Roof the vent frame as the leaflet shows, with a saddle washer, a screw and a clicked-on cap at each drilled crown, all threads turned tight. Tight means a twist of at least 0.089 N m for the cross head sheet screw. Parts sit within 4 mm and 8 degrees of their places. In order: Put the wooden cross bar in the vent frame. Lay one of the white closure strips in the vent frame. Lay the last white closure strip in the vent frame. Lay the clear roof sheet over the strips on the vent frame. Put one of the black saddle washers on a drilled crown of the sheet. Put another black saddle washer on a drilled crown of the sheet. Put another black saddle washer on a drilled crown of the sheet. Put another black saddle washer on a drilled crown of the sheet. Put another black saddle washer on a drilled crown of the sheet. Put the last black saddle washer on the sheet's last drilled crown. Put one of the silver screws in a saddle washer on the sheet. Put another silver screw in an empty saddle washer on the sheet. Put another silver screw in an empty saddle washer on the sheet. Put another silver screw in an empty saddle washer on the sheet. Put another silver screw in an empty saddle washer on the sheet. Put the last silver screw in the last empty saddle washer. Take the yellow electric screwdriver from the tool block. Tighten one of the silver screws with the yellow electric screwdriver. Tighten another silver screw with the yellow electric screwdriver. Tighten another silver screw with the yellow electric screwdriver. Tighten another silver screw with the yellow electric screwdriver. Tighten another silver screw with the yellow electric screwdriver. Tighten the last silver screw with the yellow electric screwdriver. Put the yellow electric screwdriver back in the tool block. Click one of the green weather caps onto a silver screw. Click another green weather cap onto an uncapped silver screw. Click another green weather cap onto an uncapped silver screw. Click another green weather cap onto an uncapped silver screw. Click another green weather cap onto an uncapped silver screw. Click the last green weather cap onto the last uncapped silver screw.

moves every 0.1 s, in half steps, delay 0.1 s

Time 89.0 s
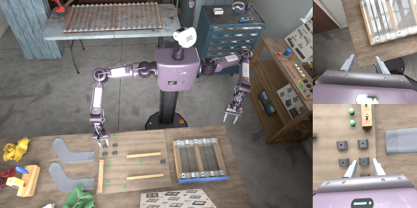C555 R406840391503596474401500487046e410731472 L642802424492593464403501526062e667727520

hold
L501498501
hold
R501502501500502500500
R503510503500504500500
R503518503500504500500
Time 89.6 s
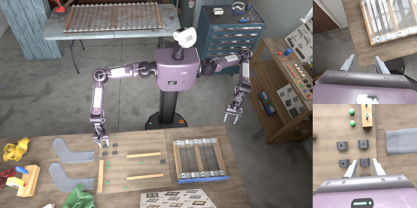C555 R406841391503596474401500488046e410732471 L642802423492593464403501526062e667727520

R500520503
R500520503
R501520501
R501514501
hold
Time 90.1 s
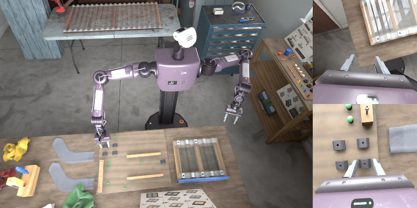C555 R407847391503597474401500490046e411734469 L642802423492593464403501526062e667727520

hold
R500498503500500500460
R500498503500500500460
R501498501500500500460
hold
R500498500500500500460
R499498501500500500490
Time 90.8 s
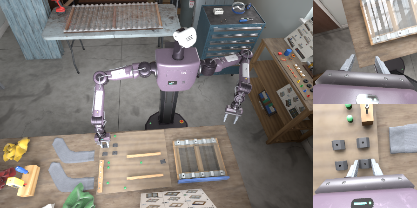C555 R407847391503597474401500490037e411734469 L642802423492593464403501526062e667727520

R501498501500500500490
R501498501499500501490
hold
hold
R500498503
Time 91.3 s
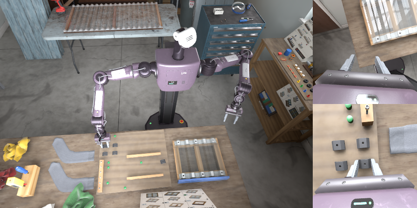C555 R407847391502596474401499490036e411734469 L642802423492593464403501526062e667727520

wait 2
R500486503
R500470503
R501450501
R506436500501502499500
R518428487501508499500
